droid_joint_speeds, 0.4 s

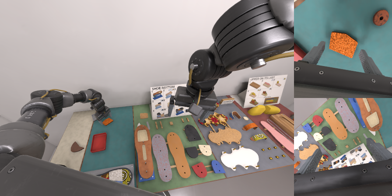R joints 140 11 -115 126 -49 32 -154, 379 -81 1261, 0 0 -100, 0 100 0, 110. L joints 67 47 -102 67 -58 -3 0, 516 466 841, 0 0 -100, 94 -35 0, 84. Torso joints 879. Base. Camera 130 18 1578, 69 15 -71, 22 -98 0

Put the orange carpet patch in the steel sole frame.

[0.00, 0.00, 0.00, -0.01, 0.00, 0.00, -0.01, 0.00, -0.01, -0.02, 0.00, -0.05, 0.01, 0.01, -0.01, 0.23, 0.000, 0.000, 0.000, 0.000]
